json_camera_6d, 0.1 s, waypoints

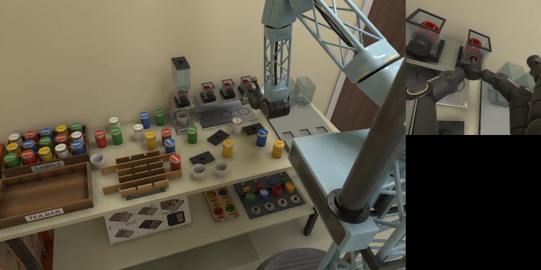R 227 -192 1418, -15 -32 93, 90 -44 0, 24, tips 0 -26 175, 30 95 176, 0 22 177, -30 94 177. Base. Camera 962, 1 -75 -66
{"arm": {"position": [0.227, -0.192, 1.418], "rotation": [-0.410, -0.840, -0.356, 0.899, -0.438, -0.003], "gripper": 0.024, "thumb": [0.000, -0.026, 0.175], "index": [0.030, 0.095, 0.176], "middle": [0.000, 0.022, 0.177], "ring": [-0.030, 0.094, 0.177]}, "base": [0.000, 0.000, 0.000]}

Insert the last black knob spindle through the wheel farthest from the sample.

{"arm": {"position": [0.225, -0.195, 1.422], "rotation": [-0.415, -0.842, -0.344, 0.897, -0.442, 0.000], "gripper": 0.010, "thumb": [0.000, -0.017, 0.173], "index": [0.030, 0.095, 0.176], "middle": [0.000, 0.009, 0.173], "ring": [-0.030, 0.094, 0.177]}, "base": [0.001, 0.000, 0.000]}
